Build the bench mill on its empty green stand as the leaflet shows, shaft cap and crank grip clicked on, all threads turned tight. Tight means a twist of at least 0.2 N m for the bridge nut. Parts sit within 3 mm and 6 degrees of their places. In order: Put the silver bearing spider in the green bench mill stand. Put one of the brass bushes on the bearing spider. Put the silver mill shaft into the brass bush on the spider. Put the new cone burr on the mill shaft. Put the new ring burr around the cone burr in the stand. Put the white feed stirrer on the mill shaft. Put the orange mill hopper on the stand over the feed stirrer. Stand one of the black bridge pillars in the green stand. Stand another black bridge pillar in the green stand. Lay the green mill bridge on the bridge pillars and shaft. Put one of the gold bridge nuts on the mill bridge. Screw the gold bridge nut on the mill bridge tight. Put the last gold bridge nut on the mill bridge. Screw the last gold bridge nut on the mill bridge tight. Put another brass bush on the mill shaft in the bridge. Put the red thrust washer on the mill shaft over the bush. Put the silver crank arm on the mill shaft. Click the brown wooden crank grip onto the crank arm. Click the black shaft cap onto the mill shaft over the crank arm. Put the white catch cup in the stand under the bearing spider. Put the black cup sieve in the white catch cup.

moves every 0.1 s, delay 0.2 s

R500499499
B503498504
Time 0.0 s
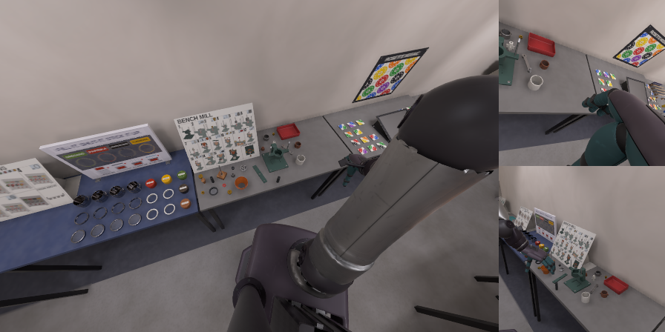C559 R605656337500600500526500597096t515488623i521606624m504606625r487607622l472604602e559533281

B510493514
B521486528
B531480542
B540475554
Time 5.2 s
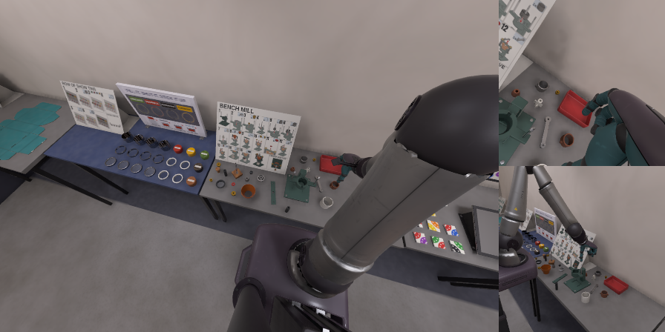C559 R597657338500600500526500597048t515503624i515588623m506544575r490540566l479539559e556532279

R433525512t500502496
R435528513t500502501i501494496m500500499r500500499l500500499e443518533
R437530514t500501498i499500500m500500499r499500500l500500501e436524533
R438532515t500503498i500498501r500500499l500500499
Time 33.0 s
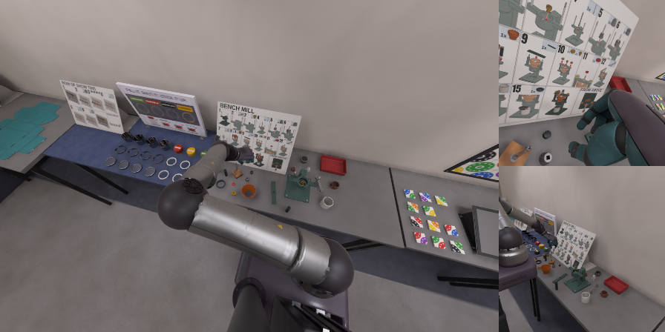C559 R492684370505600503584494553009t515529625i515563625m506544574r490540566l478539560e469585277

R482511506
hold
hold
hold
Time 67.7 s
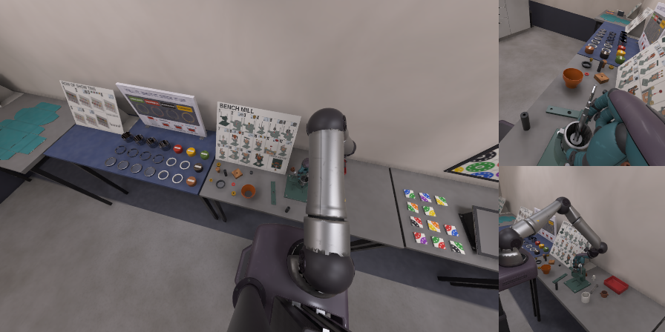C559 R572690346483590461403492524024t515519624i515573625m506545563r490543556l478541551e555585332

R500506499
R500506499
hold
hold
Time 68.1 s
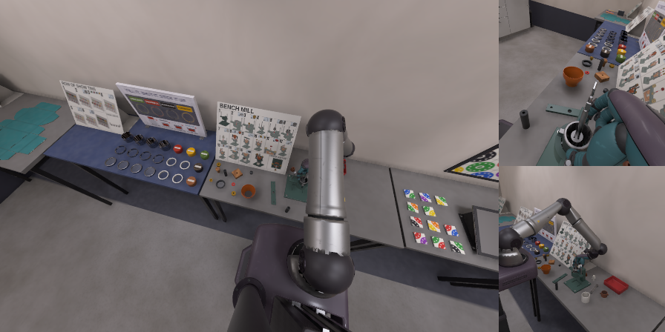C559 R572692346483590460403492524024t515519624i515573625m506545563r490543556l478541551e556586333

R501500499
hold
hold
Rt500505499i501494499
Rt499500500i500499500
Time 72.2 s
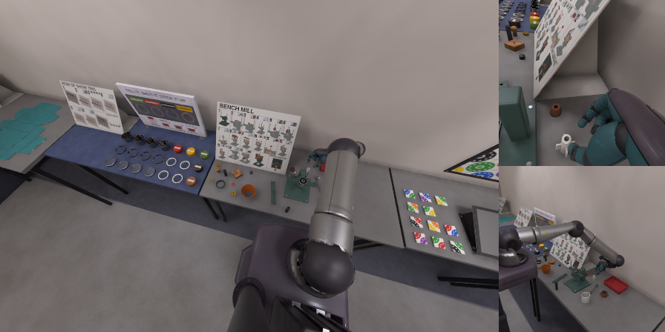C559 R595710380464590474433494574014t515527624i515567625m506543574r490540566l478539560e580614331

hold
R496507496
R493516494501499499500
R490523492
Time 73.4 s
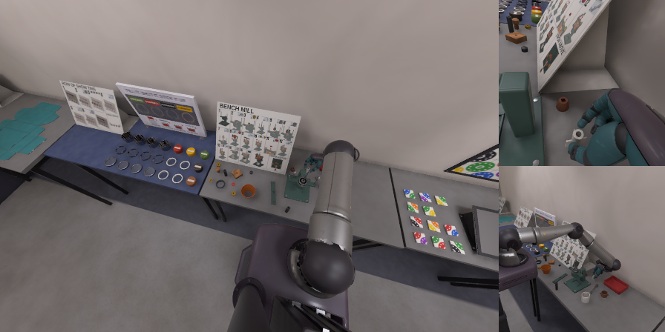C559 R592718378465590475433494574011t515529624i515566625m506543574r490540566l478539560e579617331

Rt500504500i501495500
Rt500504500i501495500
Rt500502499i500497499
Rt500504498i500495498m500500498r500500498l501501498
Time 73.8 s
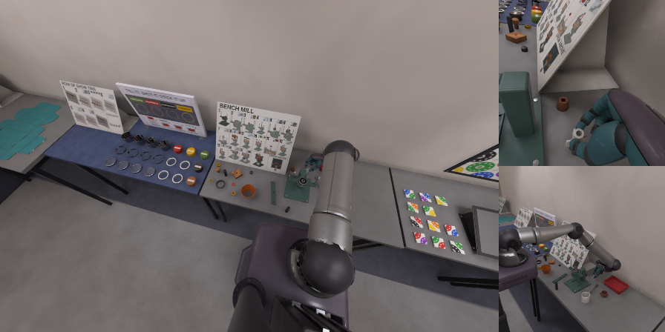C559 R592718378465590475433494574004t515533625i516561626m506543574r490540566l478539560e579617331

Ri500496498m500500497r500500497
Rt501507499i501495499m500500497r500500497l501500497
Rm500500497r500500497l500500498
hold
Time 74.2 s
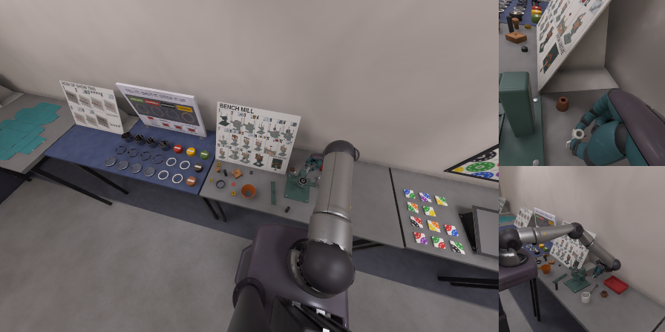C559 R592718378465590475433494574004t515533624i516560625m507543572r490540564l479540558e579617331

Ri500494498m500500497r500501498l500501498
hold
hold
R500490499
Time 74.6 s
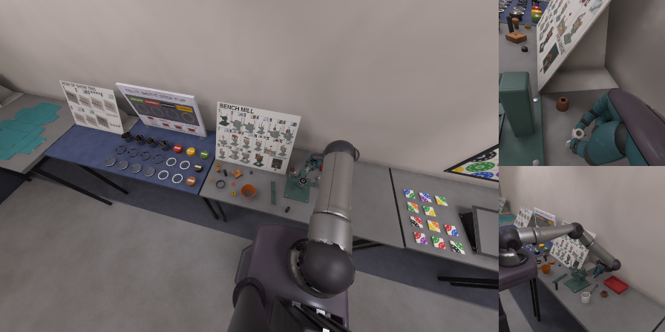C559 R592718378465590475433494574003t515534625i515560626m507544569r490541561l479540555e579617331

R499479498
R497464494
R494454489
R490445483
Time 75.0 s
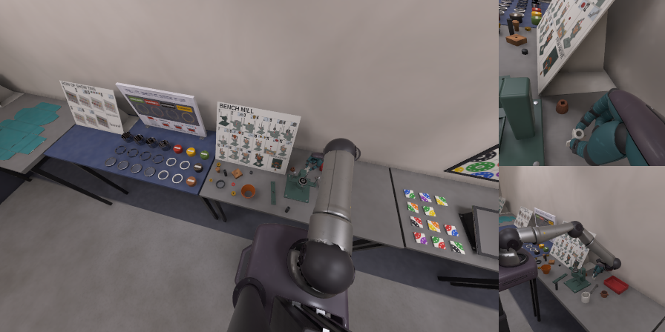C559 R592714377465590475433494574003t515534625i516560625m507544568r490541561l479540555e578615331

R488441480
R486440476
R485440474500501501500
R484441472
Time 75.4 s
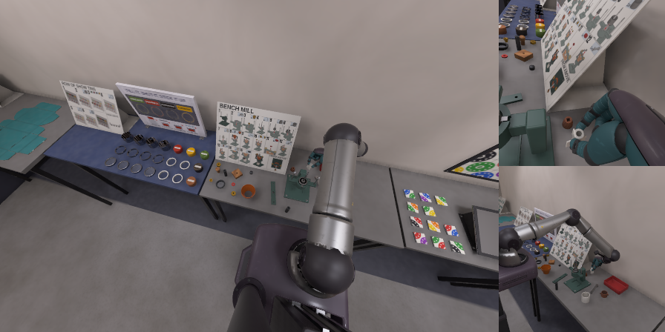C559 R589697372465590475433494574003t515534625i516560625m507544568r490541561l479540555e573598332

R483442470e479443482
R481443468499501501500
R480445466499502500500
R479450463499504500500
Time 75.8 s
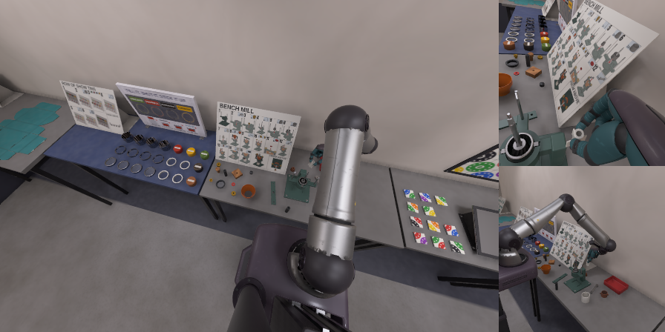C559 R584678364464590476434493575003t515534625i516560625m507544568r490541561l479540555e565579328

R477456462499506501500
R479467464499508501500
R482479469499510501500
R488491477500511501500
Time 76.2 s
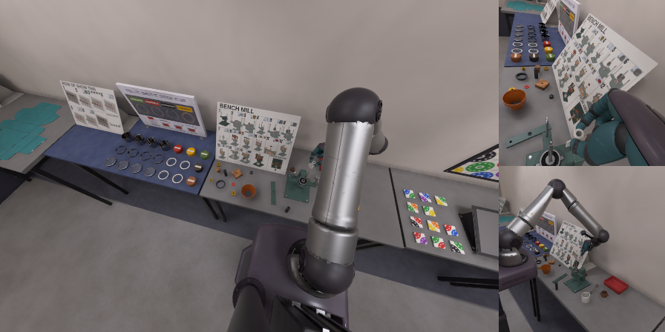C559 R577662352463590478438494578003t515534625i516560625m507544568r490541561l479540555e557562319

R493499486500510501500
R497501493500507501500
hold
R500500498
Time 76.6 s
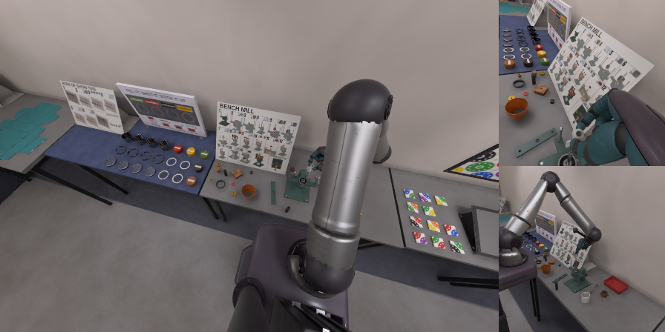C559 R572659346459590482448493585003t515534625i516560625m507544568r490541561l479540555e553553313

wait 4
R501500499
hold
hold
R500501499499500499500
R500503500498500498500
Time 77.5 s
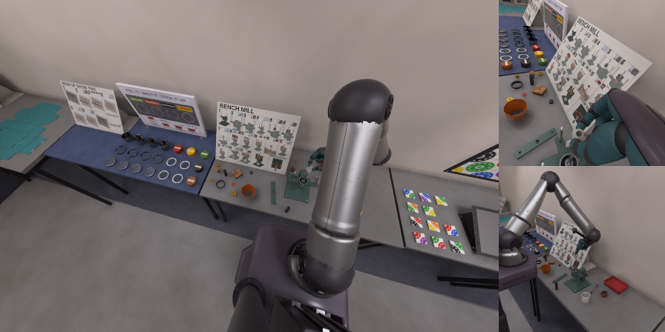C559 R573659345459590483449493586003t515534625i516560625m507544568r490541561l479540555e553553313

R500504500
R500505499
R500505499
R500506498
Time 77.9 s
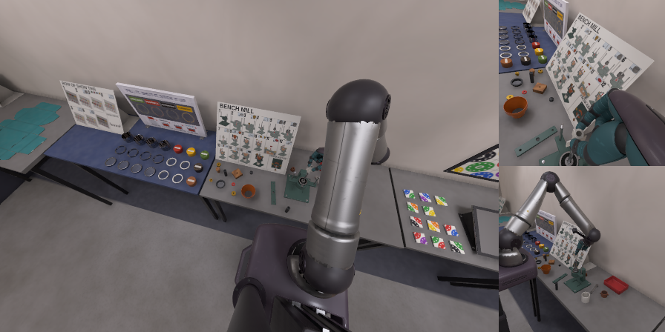C559 R573660345460590481449496586003t515534625i516560625m507544568r490541561l479540555e553553313

R501506499
R501506499
R501506499
R500506499
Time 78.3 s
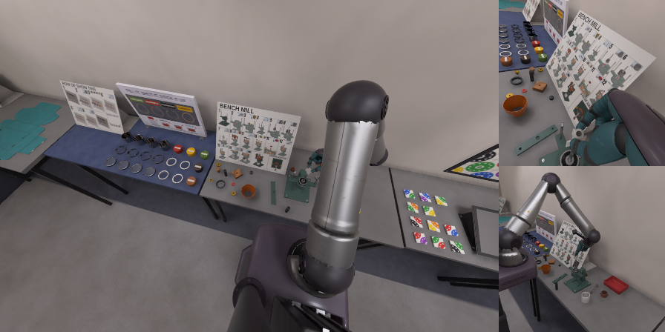C559 R573662345461590481449496586003t515534625i516560625m507544568r490541561l479540555e553554314

hold
hold
hold
R500500498
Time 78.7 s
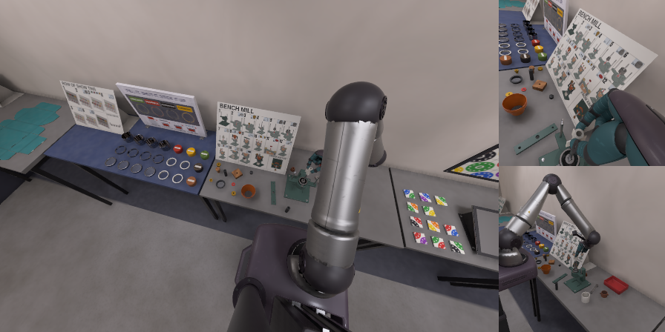C559 R573664345460590481449496586003t515534625i516560625m507544568r490541561l479540555e554556315

Rt502506498i500495499r500500499
hold
R500505499
R500515499
R501526499
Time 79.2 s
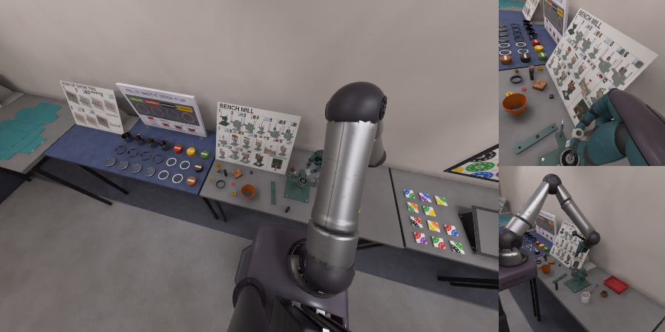C559 R573664345461590481449496586003t516534624i515560626m507544568r490541560l479540554e554556315

R501535499
R501537498
R500535498
R500529498
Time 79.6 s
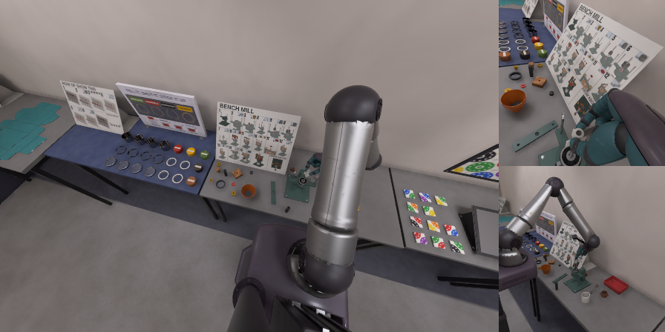C559 R573673345460590481449496586003t516534624i515560626m507544568r490541560l479540554e557563320

R500522499
R501514498
R500507499
hold
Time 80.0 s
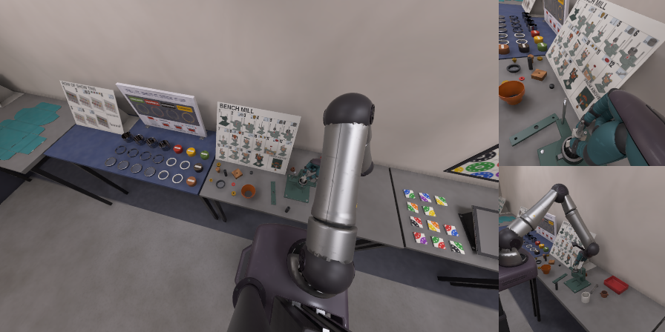C559 R573682345460590481449496586003t516534624i515560626m507544568r490541560l479540554e559568323

hold
hold
Rt500503499i500497499
Rt499500500i500499500
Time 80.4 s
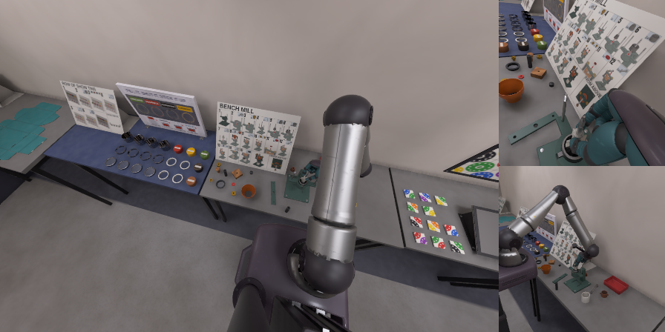C559 R573684345460590481449496586003t516534624i515560626m507543568r490541560l479540554e560569324

Rt500498500i500502500
Rt500496500i499505500
Rt500494500i499507500m500500502r500500502l500500501
Rt500496500i500505500m500499503r500499503l500499502
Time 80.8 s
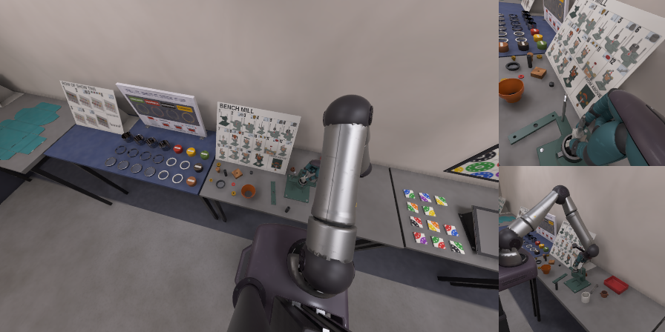C559 R573684345461590481449496586005t516532624i515561626m507544568r490541560l479540554e560569324

Ri500501500m500500505l500498503
Rm500499503r500499503
R502497499m500500502l500500502
R504492500m499501502r500500502
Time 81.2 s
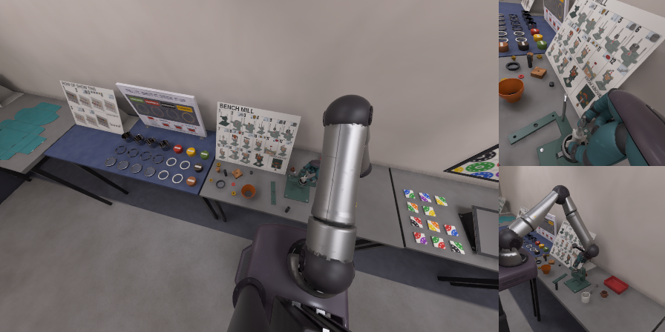C559 R573684345461590481449496586012t515528624i515567626m507543572r491540563l479539557e559569324

R507484502l500500502
R510477504r499501501
R513470505
R516465506r500500501
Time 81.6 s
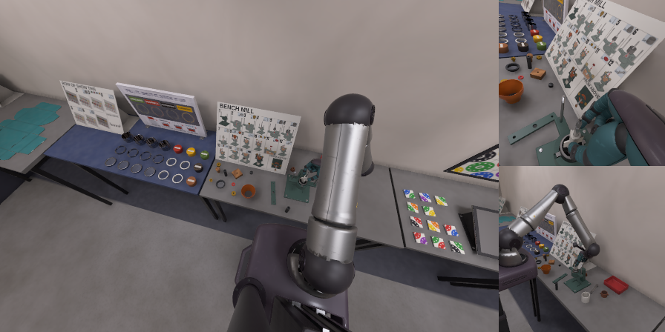C559 R574680346460590481449496586012t515528624i515566626m506544574r490540565l478539559e559567323

R515465506
R513470505
R509479503
R505488502
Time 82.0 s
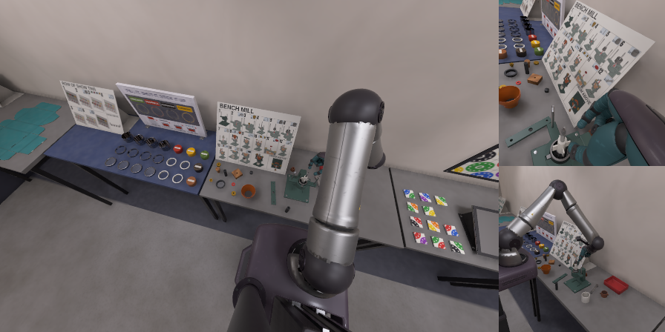C559 R579670348461590481449496586012t515528624i515566626m506544574r490540566l478539560e559562320

hold
hold
hold
hold
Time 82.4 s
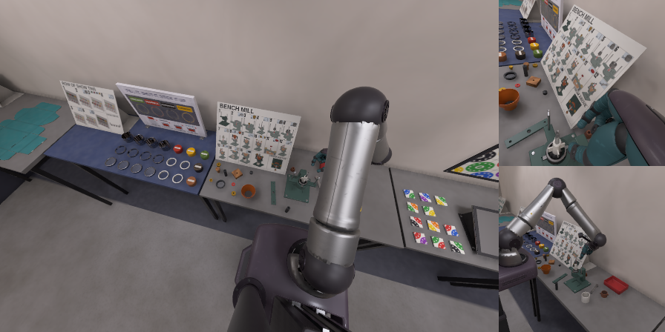C559 R580666349461590481449496586012t515528624i515566626m506544574r490540566l478539560e559560318

Rt499496501i500506501m500500504
Rt499484502i501518502m499504521
Rt500471501i504529500m499525542
Rt500467498i507530497m499548543
Rt500475497i506520497m501556527
Rt500487497i505511497
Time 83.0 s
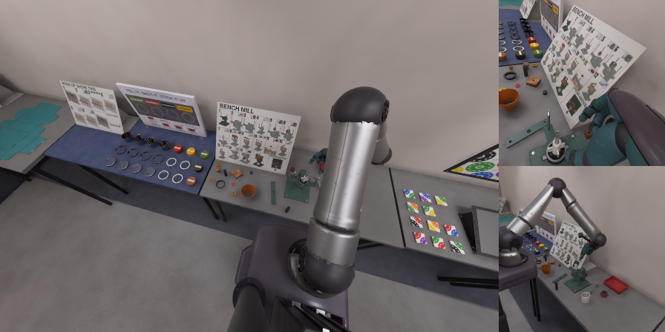C559 R580666349461590481449496586039t515512626i517585628m505549599r490540566l478539560e559560318

Ri502504499m501518500
hold
R499499498501500499500t500504501i500493501m500496500
R496497498502500496500i500495501
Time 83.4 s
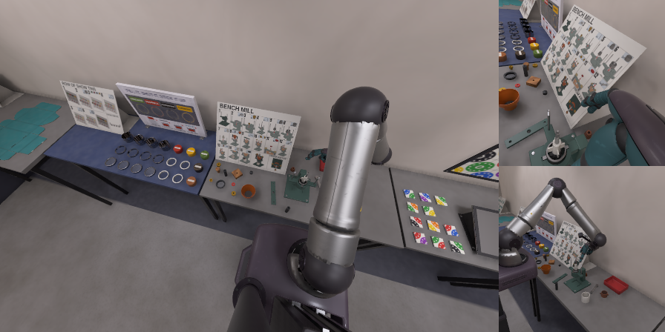C559 R580666349461590481449496586096t515488623i523606624m506604626r490540566l478539560e559560318

R490496497503500494500t500506501i500495500m500495500
R475499496505500491500t500507502i500498501e471484489
R460505494506500488500t500501500i500499500m501500500
R447512492507500488500t500500499m501499500
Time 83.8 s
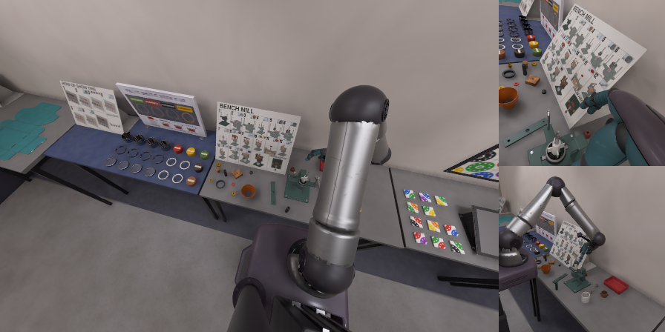C559 R579666349463591482449496586093t515493624i523600625m506600625r490540566l478539560e557558317

R441517491506500489500t500499499m500499500
R439522490505500490500
R438525491504500491500
R439527490504500492500
